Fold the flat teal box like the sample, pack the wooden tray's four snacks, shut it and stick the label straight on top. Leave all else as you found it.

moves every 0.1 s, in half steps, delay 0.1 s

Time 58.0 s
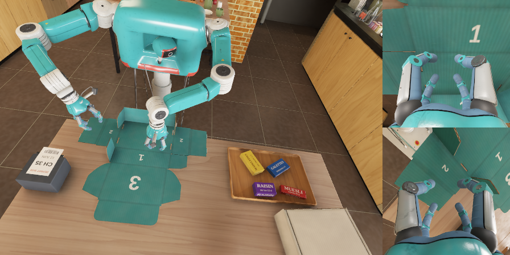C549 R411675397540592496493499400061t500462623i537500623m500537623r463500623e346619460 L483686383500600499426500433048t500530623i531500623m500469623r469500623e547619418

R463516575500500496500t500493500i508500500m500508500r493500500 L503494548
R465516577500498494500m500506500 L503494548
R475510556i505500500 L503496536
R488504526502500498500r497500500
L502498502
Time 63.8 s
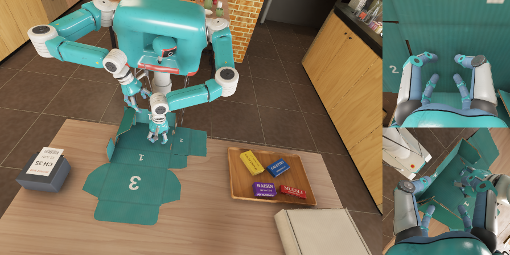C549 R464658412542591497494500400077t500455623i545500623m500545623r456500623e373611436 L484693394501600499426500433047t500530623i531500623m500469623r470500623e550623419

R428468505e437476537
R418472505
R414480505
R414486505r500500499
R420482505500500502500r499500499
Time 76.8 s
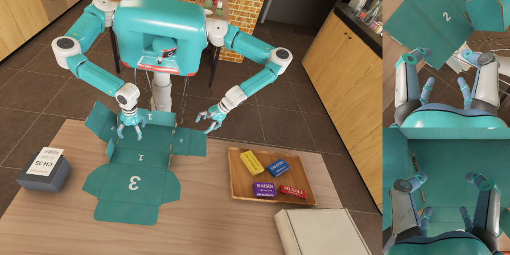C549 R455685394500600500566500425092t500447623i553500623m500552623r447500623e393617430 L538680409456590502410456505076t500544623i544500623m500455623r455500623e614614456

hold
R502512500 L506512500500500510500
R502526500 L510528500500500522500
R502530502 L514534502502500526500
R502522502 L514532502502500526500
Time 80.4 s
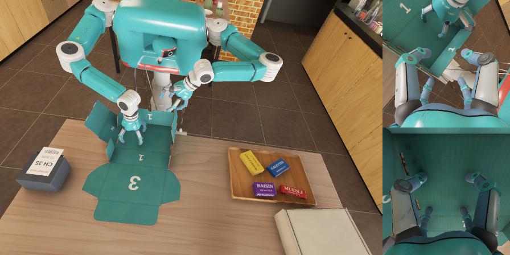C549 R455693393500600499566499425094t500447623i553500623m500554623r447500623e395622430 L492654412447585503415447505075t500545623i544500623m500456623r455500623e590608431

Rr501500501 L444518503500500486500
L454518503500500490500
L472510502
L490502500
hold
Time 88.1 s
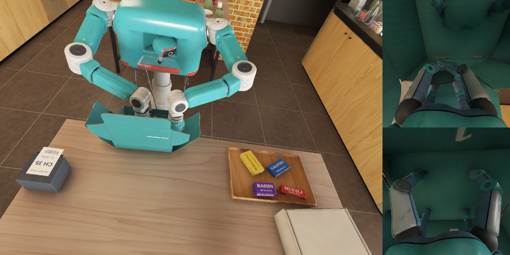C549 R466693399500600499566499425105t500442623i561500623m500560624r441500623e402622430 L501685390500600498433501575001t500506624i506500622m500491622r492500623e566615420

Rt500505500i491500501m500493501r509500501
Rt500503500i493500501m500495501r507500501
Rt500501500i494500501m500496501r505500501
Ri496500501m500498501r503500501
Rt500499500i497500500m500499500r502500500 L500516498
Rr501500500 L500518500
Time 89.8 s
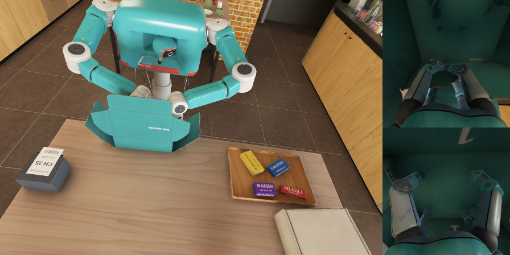C549 R465688399499600499567500426104t500442623i559500623m500560624r441500624e402621430 L501688391500600499434501575001t500506624i506500622m500491622r492500623e566617420

R470388518498496496500t500490500i511500500m500510499r488500499e450436501
R446408527492498492500i510500500m500510500e418446513 L504514502
R423432537488498490500t500494499
R405450545484500488500m500502500r498500500
R395460552482502486500
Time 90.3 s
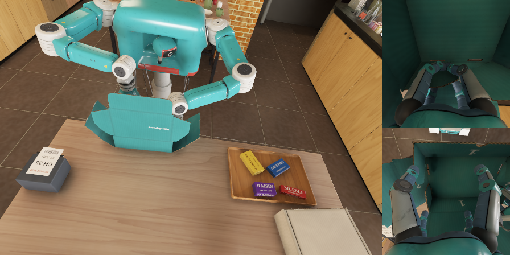C549 R451664406506599491568490428126t500431623i570500623m500571623r430500623e383606432 L501688391499600498434501575001t500506624i506500622m500491622r492500623e567617420

R389468556482502484500
R385472554482502484500
R385482546482502482500
R385496534480504482500e390476648
R384516524478506482500
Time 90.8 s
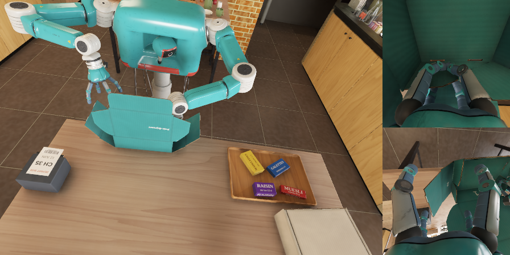C549 R417657419522593471562463431126t500429623i570500623m500570623r430500623e341600466 L501688391499600498434501575001t500506624i506500622m500491622r492500623e567617420

R392534514478508482500
R420552507480508484500
R448568505480506486500
R478584504482506488500
R496586504486506490500
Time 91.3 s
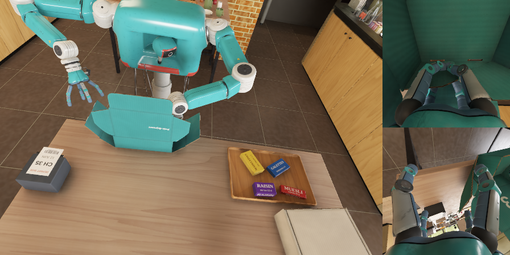C549 R399670421532583454553444436126t500429623i570500623m500570623r430500623e331599489 L501688391499600498434501575001t500506624i506500622m500491622r492500623e567617420

R504554502492504494500
R502518500
hold
R500498498500500500500
hold
hold
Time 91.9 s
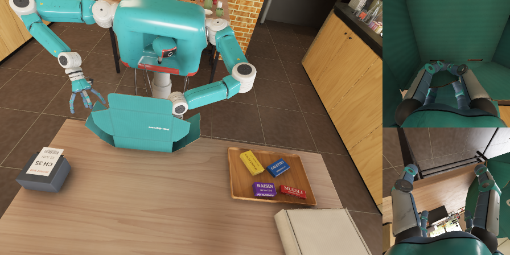C549 R399680422534579449549439438126t500429623i570500623m500570623r430500623e330607491 L501688391499600498434501575001t500506624i506500622m500491622r492500623e567617420

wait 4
R502498498
hold
hold
hold
R528504504494504496500
R558510507488508492500
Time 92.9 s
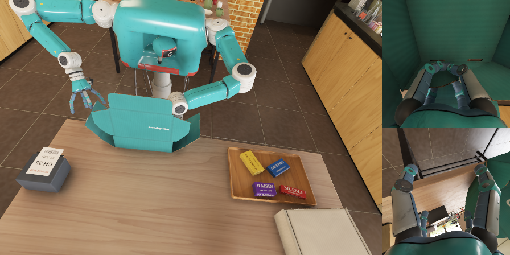C549 R400680421534579448549438438126t500429623i570500623m500570623r430500623e331609490 L501688391499600498434501575001t500506624i506500622m500491622r492500623e567617420

R572510507486508492500
R572506505486508492500
R572500503488508492500
R574494501490506494500
R572492497492504496500e537568457
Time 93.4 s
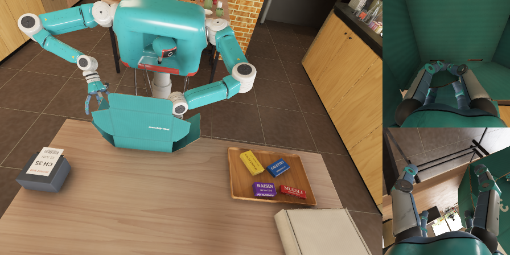C549 R419682423535569437539428443126t500429623i570500623m500570623r430500623e336631483 L501688391500600498434501575001t500506624i506500622m500491622r492500623e567617420

R570490493494502496500t500502500i499500500m500499500r501500500
R554488477t500506502i494500502m500495502r507500502 L500514502
R537488461t500510503i487500504m500488503r514500504
R527488456t500514503i479500504m500482503r521500504
R529492460t500510502i484500503m500488502r516500503
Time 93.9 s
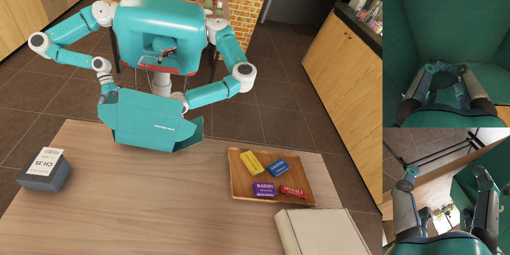C549 R432679417535566433535425445109t500436625i564500626m500558626r437500625e344640472 L502688391499600498433501575001t500505624i506500622m500491622r492500623e567617420

R532494474t500510501i484500502m500488501r515500501
R534496487t500504499i490500500m500496499r506500499
R534498495t500497498i501500498m500508498r495500498
R536498493
R530500494t500492498i509500496m500520496r486500497
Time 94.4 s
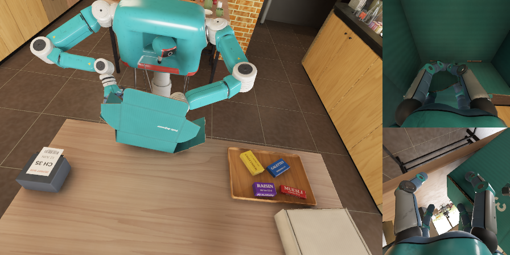C549 R437677413535565433534424444086t500445625i555500626m500544626r451500626e349642467 L503688390500600498432501574002t500506624i506500622m500491623r492500623e568617421

Ri508500496m500524495
Rt500497499i508500497m500527495
Rm500528495
Ri501500500m500528495
Ri498500501m500526495
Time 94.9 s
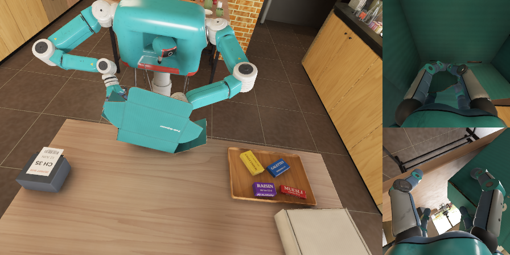C549 R439677413535565432534424445104t500439623i564500622m500556622r439500624e350643467 L503688390499600498432501573002t500506624i506500622m500490623r491500623e568617421

Rm500522495
hold
R508504498502494504500t500497500i502500501m500512497r496500500
R490506504t500496500i503500501m500507499 L484516510502506498500
R474510512502496504500t500496500i504500501m500504500r495500500
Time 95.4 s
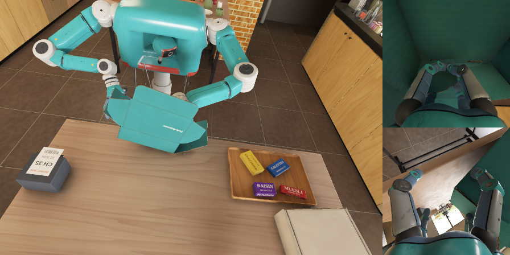C549 R439677413535565432534424445126t500438623i564500623m500577619r438500624e350643467 L503688390499600499432500573003t500506624i506500622m500489623r491500623e568617421

R470508518t500496500i503500501m500501501r496500500e476480520
R476506526t500496500i503500501m500500501r495500500
R480504528i502500500m500499501
R478504530t500498500 L498516506
R470504524502498504500t500499500m500499501
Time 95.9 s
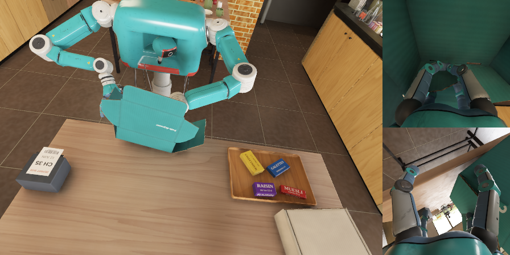C549 R433680418535566433535425444126t500431623i570500624m500576621r431500623e344641473 L501688391499600499433500574001t500505624i506500622m500491623r492500623e567617420

R462504517t500499500r499500500
R456504513502498502500t500499500m500499500
R458502513502498502500
R474500508m500499500 L504510504
L504506502
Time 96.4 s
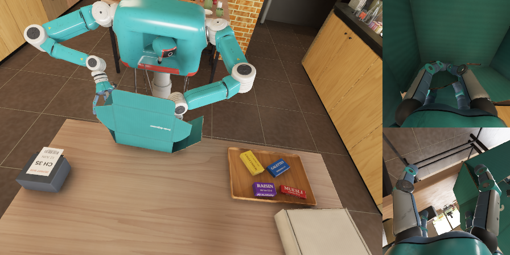C549 R422682423535568435538427444126t500429623i570500623m500573623r429500623e336633483 L501688391499600499434501575001t500506624i506500622m500491622r492500623e566617420

Rm500499500 L504502500
L504498498
Rm500499500
hold
hold
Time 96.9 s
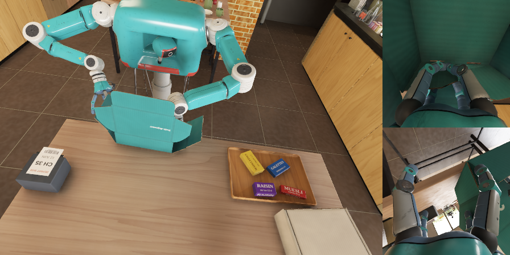C549 R421682423535568435538427443126t500429623i570500623m500571623r429500623e336632483 L501688391500600500434500575001t500506624i506500622m500491622r492500623e566617420

L500498498
L500494498
L500492496
L500492496
L500494498
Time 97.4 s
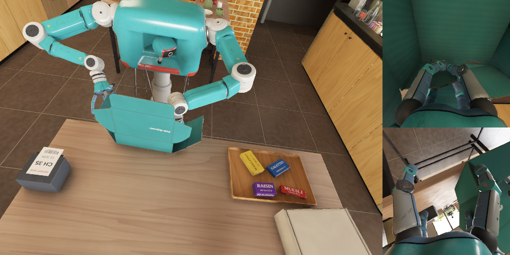C549 R421682423535568435538427443126t500429623i570500623m500571623r429500623e336632483 L501687390500600500434500575001t500506624i506500622m500491622r492500623e566616420

Lt500474480i469501473m500530476
hold
hold
R510494502498502502500t500499500i501500500m500501500r499500500e508524500 L500500500
R524488502496504502500t500498500i502500500m500502500r498500500e522560504 L500502500
R542482499496502500500m500503500e551626533 L500504502
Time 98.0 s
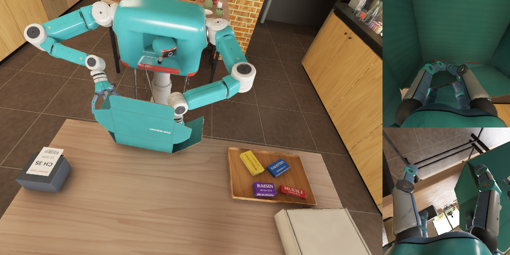C549 R423681423534567434538426444126t500429623i571500623m500571623r428500623e337634483 L501687390500600500434500575001t500506624i506500622m500491622r492500623e566616420

R530482500498506500500e583674579 L500504502
R508490498500510502500e583640571 L500504502i469501472r530501474
R510492494498508502500r501500500e558572521
R522490486496504502500e536530481
R526490482496502502500t500501500i499500500m500500499r502500500e528516470 Li469501472r530501474
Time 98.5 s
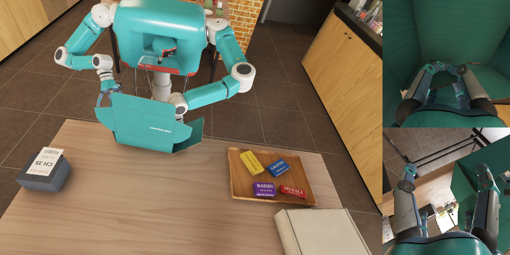C549 R430678422529567431535426443126t500427623i573500623m500573624r428500623e355666493 L501687390500600500434500575001t500506624i506500622m500491622r492500623e566617420

R522492480t500504502i494500502m500495502r505500502e524512472 Li469501472r530501474
R518494480498500502500t500508502i488500503m500489503r511500503e522510476 Li469501472m501530476r530501474
R512496484t500501500i499500500m500500499r499500500e514504484 Li469501472m501530476r530501475
R506498492498500500500t500498499i503500499e506502492 Li469501472m501530476r530501475
Ri507500498m500506498r494500498e500500498 Li469501472r530501475
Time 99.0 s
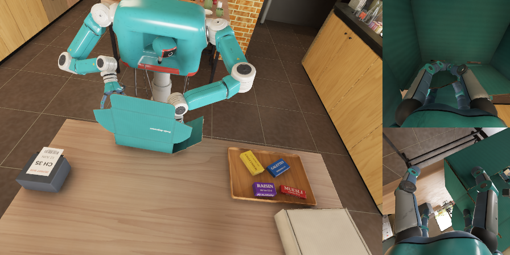C549 R434677417528565430535425444123t500431624i568500624m500568624r431500625e359668488 L501687390500600499433501575001t500506624i506500622m500491622r492500623e566617420

Rm500506498 Lt500473479i469501472r530501475
Ri501500499 Li469501472m501530477r530501475
Rt500501500i499500500m500501499 Li469501472m501530477r530502475
R508496500t500503500i496500501m500497501r503500501 L500502502i469501472m501530477r530502475
R518494498t500508502i488500503m500488503r511500503 L500504502i469502472m501530477r530502475
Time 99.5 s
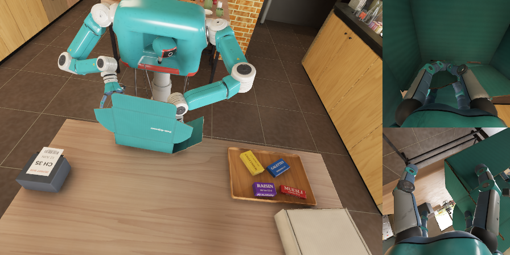C549 R434677417528565430535425444126t500429624i571500623m500571623r429500624e359668488 L501687390500600499433501575001t500506624i506500622m500491622r492500623e566617420

R524494498500500498500t500511502i483500504m500483504r517500504 Li469502472m501530477r530502475
R524496498t500504501i492500502m500492502r508500502 Li469502472m501530477r530502475
R524498498500500498500t500502500i495500501m500495501r504500500 Li469502472m501529477r530502475
R524500498502500498500t500500499i498500500m500497500r500500499 Li469502472m501529477r530502475
R524502498502498498500t500502500r501500499 Li469502471m501529477r530502475
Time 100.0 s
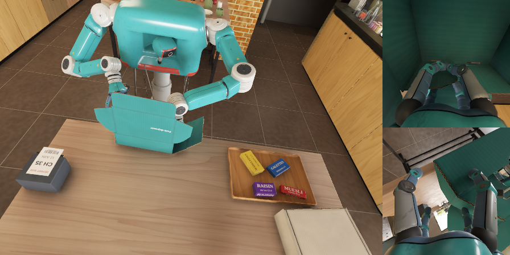C549 R440676417530565430534424444109t500437625i560500626m500560626r441500626e364671484 L501688390500600499433501575001t500506624i506500622m500491622r492500623e566617420

R524502498502498498500t500503500i496500500m500497500r502500500 Li469502471m501529477r530502475
R522504500t500504499i495500499m500496499r503500499 Li469502471m501529477r530502475
R520504500502498500500t500504499m500496499r504500499 Li469502471m501529477r530502475
R518506500t500504499i495500499m500495499r504500499 Li469502471m501529477r530502475
R518508502502498500500t500504500i495500500m500494499r504500499 Li469502471m501529477r530502475
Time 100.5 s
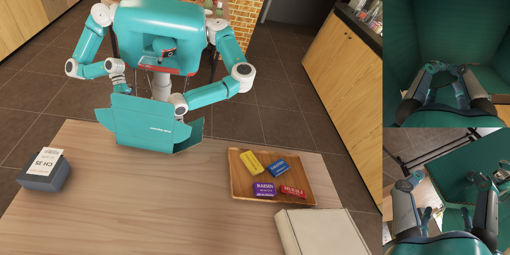C549 R445677417532565431533424444100t500442624i556500625m500556625r445500625e368673482 L502688389500600499433501574001t500506624i506500622m500491622r492500623e566617420

R512506502t500504500i494500500m500494500r504500500 Li469502471m501529477r530502475
R506502500502500502500t500505500i494500500m500493500r505500500 Li468502471m501529477r530502475
Rt500505499i494500499m500492499r505500499 Li468502471m501529477r530502475
Rt500505500i494500500 Li468502471m501529477r530502475
Rt500505499i493500499m500491499r504500498 Li468502471m501529477r530502475
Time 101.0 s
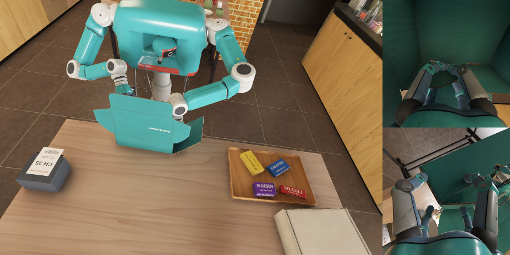C549 R447679417532566432533425443090t500449624i551500624m500552624r452500624e370674482 L502688389501600499433501575001t500506624i506500622m500491622r492500623e566617420

Rt500506499i492500499m500490499r505500499 Li468502471m501529477r530502475
Rt500506499i491500499r505500499 Li468502471m501529478r530502476
Ri494500500m500492500r502500500 Li468502471m501529478r530503476
Rt500500501i498500500m500496500r498500500 Li468502471m501529478r530503476
Ri500500501m500498500r496500500 Li468502471m501529478r530503476
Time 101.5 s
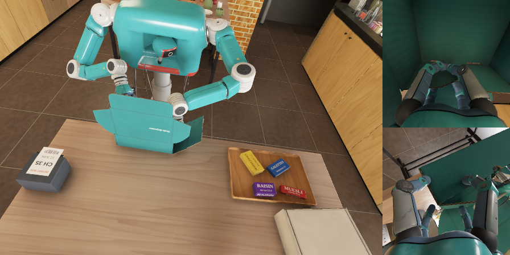C549 R447679417532566432534425443081t500454623i547500623m500548623r457500623e371673482 L502688389501600499433501575001t500506624i506500622m500491622r492500623e566617420

Rt500498500i501500500r496500500 Li468502471m501529478r530503476
R502500500t500497500i502500500m500501500r496500500 Li468503471m501529478r530503476
R504500502502500500500r497500500 Li468503471m501529478r530503476
R506500502i502500500r497500500 Lt501473478i468503471m501529478r530503476
R506498502t500503500i497500500m500495501r504500500 Lt501473478i468503471m501529478r530503476
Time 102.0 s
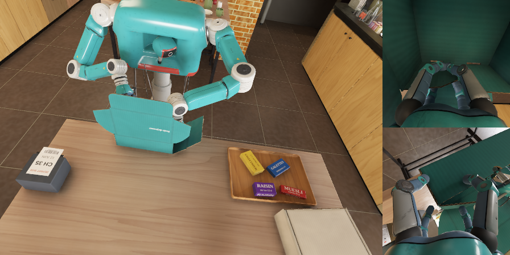C549 R447679417532566432533425442085t500451623i548500623m500549623r452500623e371674481 L501688389501600499433501575001t500506624i506500622m500491622r492500623e566617420

R506498502502498500500t500508499i490500499m500489500r510500499 Lt501473478i468503471m501529478r529503476
Rr511500499 Li468503471m501528479r529503476
R502498502502498502500m500490499 Li468503471m502528479r529503476
R500498502504498502500 Lt501473478i468503471m502528479r529503476
R498498502504498502500 Lt501473478i468503471m502528479r529503476
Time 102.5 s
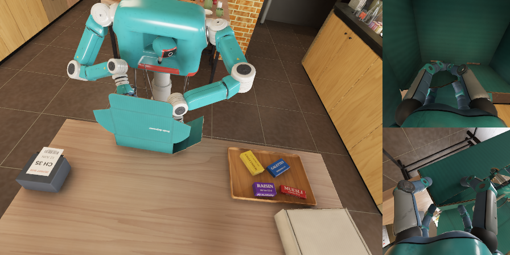C549 R448679418532568434534426442074t500457622i542500623m500545623r461500622e371674481 L501688389501600499433501575001t500506624i506500622m500491622r492500623e566617420

R496498502506498504500 Lt501473478i468503471m502528479r529503476
R494500504506498504500m500494500 Lt501473478i468503470m502528479r529503476
R494502502510496508500 Lt501472478i468503470m502528479r529503476
R496502500516492518500 Lt501472478i468503470m502528479r529503476
R496504498524490526500 Lt501472478i468503470m502528479r529503476
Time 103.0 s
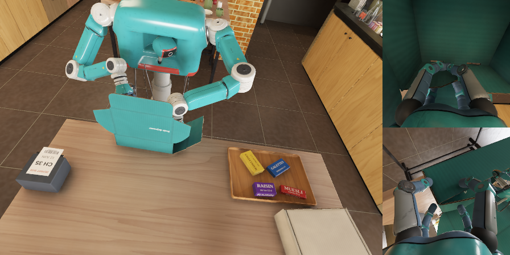C549 R447679418530575441542435437071t500458622i539500622m500543623r462500622e372671475 L501688389501600499433501575001t500506624i506500622m500491622r492500623e566617420

R498504496530490528500 Lt501472478i468503470m502528479r529503476
R498504496534492529500 Lt501472478i468503470m502528479r529503476
R498504494538492531500e531454422 Lt501472478i468503470m502528479r529503476
R500506494541494533500e525436416 Lt501472478i468503470m502528479r529503476
R500508494540496531500e523432422 Lt501472478i468503470m502528480r529503476
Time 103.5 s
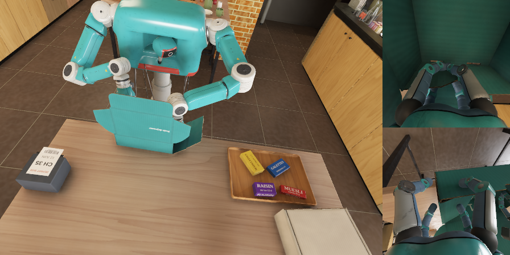C549 R446681418509595471561472426068t500458622i539500622m500540622r462500622e379660455 L501688389501600499433501575001t500506624i506500622m500491622r492500623e566617420

R500516496536498523500e517442442 Lt501472478i468503470m502528480r529503476
R498526498528498512500e504462468 Lt501472478i468503470m502527480r529503477
R496532498522500502500e494478486 Lt501472478i468503470m502527480r529503477
R496534500520502498500e492482492 Lt501472478i468503470m502527480r529503477
R498526500516502498500e494486494 Lt501472478i468503470m502527480r529503477
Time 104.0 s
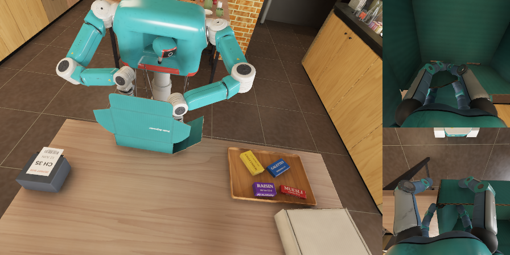C549 R446686417499600494564496423069t500458622i539500622m500540623r462500622e381650447 L501688389501600499433501575001t500506624i506500622m500491622r492500623e566617420

R498512500e498492496 Lt501472478i468503470m502527480r529504477
Lt501472478i468503470m502527480r529504477
Lt501472478i468503470m502527481r529504477
Rt500507500i493500499m500491499r507500499 Lt501472478i468503470m502527481r529504477
Lt501472478i468503470m502527481r529504477
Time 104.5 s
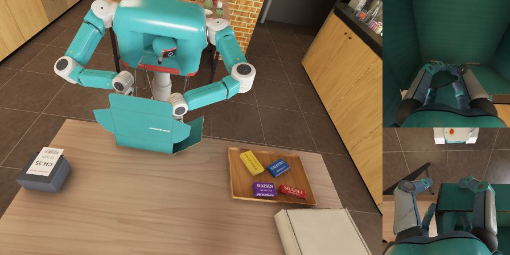C549 R445689417500600499563500423068t500458622i539500622m500540623r462500622e380648446 L501688389501600499433501575001t500506624i506500622m500491622r492500623e566617420

Rt500507500i493500499m500491499r507500499 Lt501472478i468503470m502527481r529504477
Rt500506499i493500499m500490498r507500499 Lt501472478i468503470m502527481r529504477
Rt500507499i491500499m500488498r508500499 Lt501472478i468503470m502527481r529504477
Rt500507499i490500499m500487498r509500499 Lt501472478i468503470m502527481r529504477
Rt500507499i489500498m500487497r510500498 Li468503470m502527481r529504477
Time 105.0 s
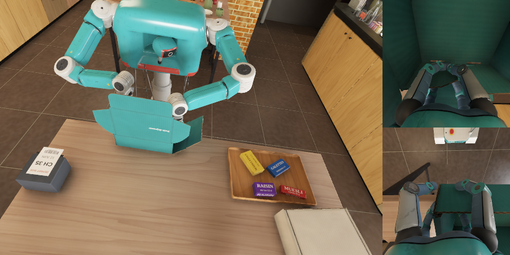C549 R445689417500600499563500423049t500469622i531500622m500532622r471500621e380648446 L501688390500600499434501575001t500506624i506500622m500491622r492500623e566617420

Rt500497501i502500501m500502501r496500501 Lt501472477i468503469m502527481r529504477
Rt500495502i503500501m500505502r495500502 Lt501472477i468503469m502526481r529504477
Ri504500502m500507503r495500502 Lt501472477i468503469m502526481r529504477
Ri503500501m500505502r496500502 Lt501472477i468503469m502526481r529504477
R500500500i501500500r499500500 Lt501472477i468503469m502526481r529504477
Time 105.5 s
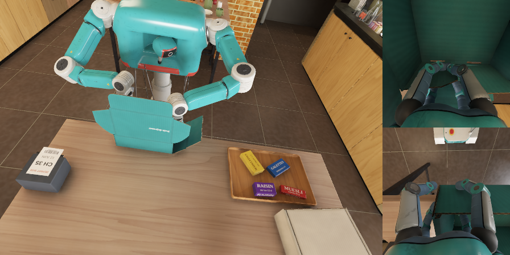C549 R445689417500600499563499423053t500468623i533500624m500534624r466500624e380648446 L501688390500600499434501575001t500506624i506500622m500491622r492500623e566617420

Rm500501500r501500500 Lt501472477i468503469m502526481r529504477
Lt501472477i468503469m502526481r529504477
Rt500501500i499500500m500498500 Lt501472477i468503469m502526481r529504477
R500500502m500497499r501500499 Lt501472477i468503469m502526482r529504477
R498502502t500502500i498500500m500496499r504500499e496488494 Lt501472477i468503469m502526482r529504477
R498502504t500501500i499500500m500496499r502500500e492482492 Lt501472477i468503469m502526482r529504477
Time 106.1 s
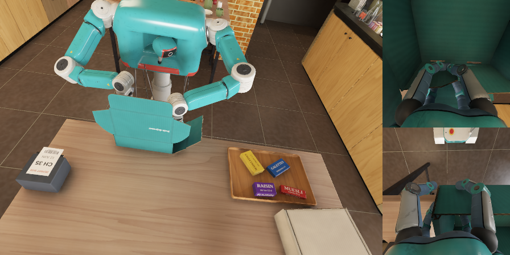C549 R445690417500600499563499423053t500469623i532500623m500534624r468500623e379647445 L501688390500600499434501575001t500506624i506500622m500491622r492500623e566617420

R498500504t500502499i498500499r502500499e494486494 Lt501472477i468504469m502526482r528504477
R498502504t500501500i499500500m500496500r501500500 Lt501472477i468504469m502526482r528504477
Ri499500500m500498500r502500500 Lt501472477i468504469m502526482r528504477
R498502504t500506498i491500497m500489497r510500497 Lt501472477i468504469m502526482r528504477
R496500506t500513495i481500493m500480493r519500493 Lt501472477i468504469m502525482r528504477
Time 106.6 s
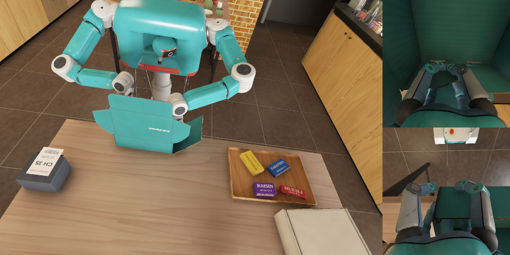C549 R445690418500600499563499423049t500471623i529500623m500533624r470500623e378646445 L501688390500600499434501575001t500506624i506500622m500491622r492500623e566617420

R496500506t500520492i472500487m500470487r528500487 Lt501472477i467504469m502525483r528504478
R496498506t500515494i478500490r524500489 Lt501472477i467504469m502525483r528504478
R496498506t500514493i475500486m500468483r529500483 Lt501472477i467504469m502525483r528504478
R496498506t500509495i482500490m500469483r531500482 Lt501472477i467504469m502525483r528504478
R494500506502500502500t500507496i485500491r531500481 Lt501472477i467504469m502525483r528504478
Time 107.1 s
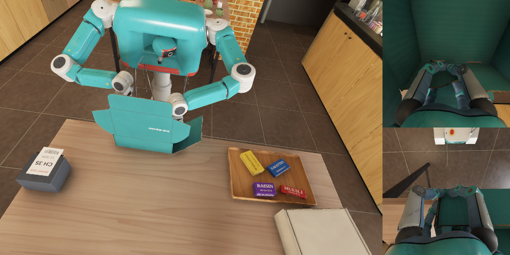C549 R444691419500600499564499423026t500487617i514500617m500526621r475500621e377646446 L501688390500600499434501575001t500506624i506500622m500491622r492500623e566617420

R494500506i486500491m500474486r528500484 Lt501472477i467504469m502525483r528504478
R496500506i488500492m500478488r526500485 Lt501472477i467504469m502525483r528504478
R498498506i489500493m500481490 Lt501472477i467504469m502525483r528505478
Ri490500494 Lt501472477i467504469m502525483r528505478
R498498504 L502502502t501472477i467504469m502525484r528505478
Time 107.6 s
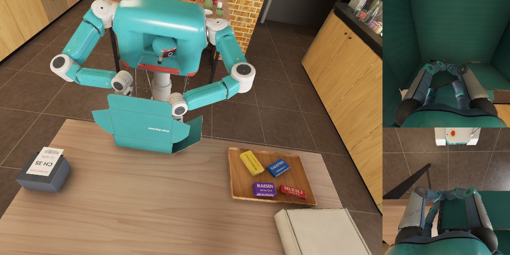C549 R443691420500600500564500423013t500491615i509500615m500517618r480500620e376646446 L501688390500600499434501575001t500506624i506500622m500491622r492500623e566617420

Lt501472477i467504469m502525484r528505478
Lt501472477i467504469m502524484r528505478
Lt501472477i467504469m502524483r528505478
R500498502 Lt501472477i467504469m502524483r528505478
Lt501472477i467504469m502524484r528505478
Lt501472477i467504469m502524484r528505478
Lt501472477i467504469m502524484r528505478
Lt501472476i467504468m502524483r528505478
Rt500501500i491500495m500483491r522500488 Lt501471476i467504468m502524483r528505478
R496494500t500495503i499500500m500491497r514500494 Lt501471476i467504468m502524483r528505478
R494490498t500486507i512500506m500504503r500500501 Lt501472476i467504468m502524483r528505478
Rt500482507i519500507m500511504r492500503 Lt501472476i467504468m502524484r528505478
Rt500485505i520500507m500512504r490500503 Lt501472476i467504468m502524484r528505478
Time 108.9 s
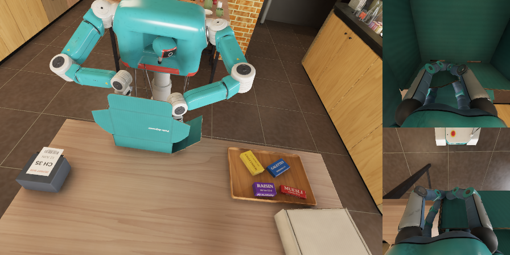C549 R443690420500600500564500423023t500483619i513500618m500519620r480500621e376646446 L501688390500600499434501575001t500506624i506500622m500491623r492500623e566617420

Ri512500503m500511503r490500502 Lt501472477i467504468m502524484r528505478
Rt500497501m500505501r495500501 Lt501472477i467504468m502524484r528505478
Rm500501500r499500500 Lt501472477i467504468m502524484r528505478
Rm500499500 Lt501472477i467504468m502524484r528505478
Lt501472476i467504468m502524484r528505478
Lt501472476i467504468m502524484r528505478
R500484500e496486494 Lt501472476i467504468m502524484r528505478
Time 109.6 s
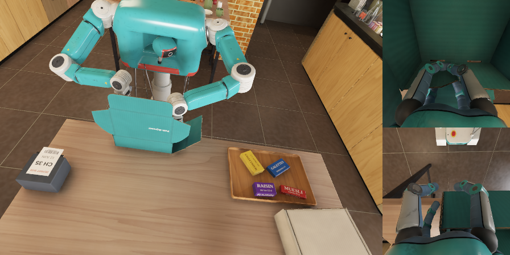C549 R442690420499600500564500423044t500472623i528500623m500529623r471500623e376646446 L501688390500600499434501575001t500506624i506500622m500491623r492500623e566617420

R500442500500498500500e490442474 Lt501472476i467504468m502523484r528505478
R498410494t500499500i501500500r499500500e485410462 Lt501472477i467504468m502523485r528505479
R496408480m500501500e494418468 Lt501472477i467504468m502523485r528505479
R495430460500498500500e502436476 Lt501472477i467504468m502523485r528505479
R495462430e514458480 Lt501472477i467504468m502523485r528505479
